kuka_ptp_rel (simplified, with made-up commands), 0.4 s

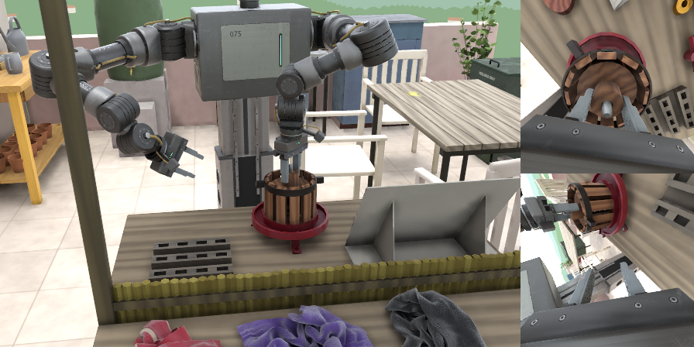R joints 82 62 -103 114 -50 38 -61, 353 -235 253, -39 71 -58, 28 -51 -81, 47. L joints 96 1 -116 121 -64 -8 66, 362 44 194, 0 -1 -100, 64 -77 1, 49. Torso joints 869. Base. Camera 1662 -349 802, -89 21 -41, 23 97 -2

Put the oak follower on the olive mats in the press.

R: PTP_REL {A1 0.14, A2 -0.01, A3 0.07, A4 0.00, A5 -0.09, A6 0.12, A7 0.13}
L: PTP_REL {A1 -1.29, A2 -0.13, A3 -1.14, A4 -1.22, A5 0.72, A6 -1.00, A7 -1.20}
L: GRIP(64.3)
SET_torso({t1 -1.3})
